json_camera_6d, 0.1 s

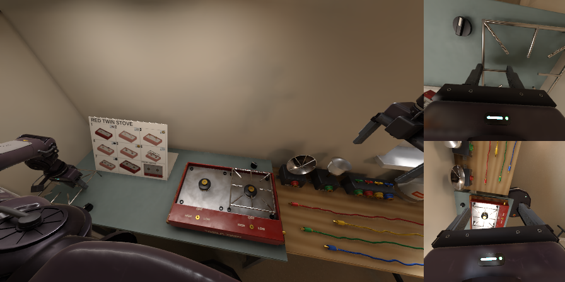R 412 39 355, 0 71 70, 8 70 -71, 110. L -637 215 690, 0 71 71, -99 -7 8, 55. Base. Camera 694, 0 -71 -70
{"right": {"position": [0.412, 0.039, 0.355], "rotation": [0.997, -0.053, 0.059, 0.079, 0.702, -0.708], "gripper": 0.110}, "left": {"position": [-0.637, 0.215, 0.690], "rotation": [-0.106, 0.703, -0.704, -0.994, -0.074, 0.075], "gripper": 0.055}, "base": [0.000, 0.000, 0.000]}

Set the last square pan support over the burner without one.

{"right": {"position": [0.413, 0.040, 0.355], "rotation": [0.997, -0.052, 0.060, 0.079, 0.702, -0.708], "gripper": 0.110}, "left": {"position": [-0.636, 0.212, 0.687], "rotation": [-0.105, 0.703, -0.704, -0.995, -0.074, 0.074], "gripper": 0.043}, "base": [0.000, 0.000, 0.000]}
